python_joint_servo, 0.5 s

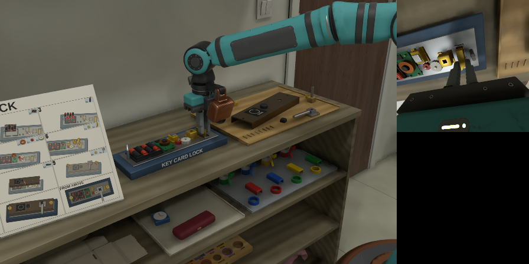R joints -12 7 100 0 72 -150, 703 138 57, 0 0 -100, -31 -95 0, 13. Base. Camera 32 1051 592, 54 -72 -43, -81 -59 -4
arm.servo_j([-0.213, 0.122, 1.753, -0.003, 1.264, -2.614])
arm.gripper.move(0.013)
base.move(0.000, 0.000, 0.000)

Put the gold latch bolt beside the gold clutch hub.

arm.servo_j([-0.210, 0.126, 1.752, -0.003, 1.262, -2.617])
arm.gripper.move(0.012)
